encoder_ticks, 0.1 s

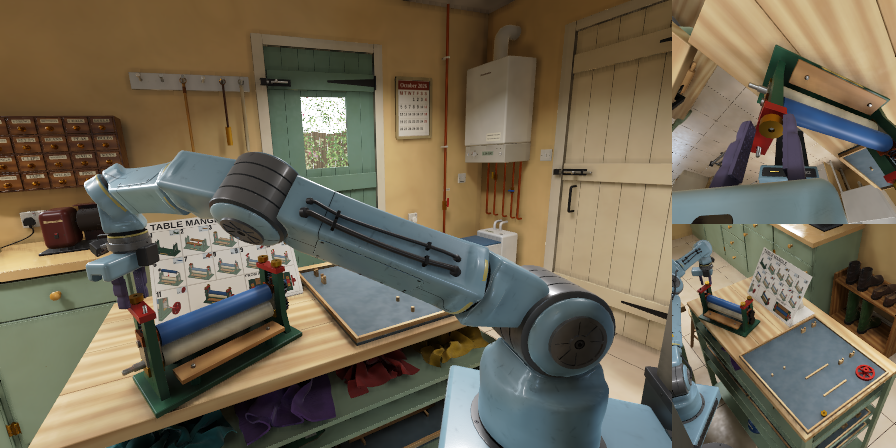R joints -26 61 -52 47 11 104 123, 728 110 1055, 0 0 -100, 27 -96 0, 33. Torso joints 551. Base. Camera 144 460 1291, 41 -89 -21, -91 -41 -6
1751,2742,1459,2580,2169,3237,3444,33,551,0,0,2048

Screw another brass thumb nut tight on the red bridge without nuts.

1756,2735,1458,2567,2156,3257,3439,33,551,0,0,2048
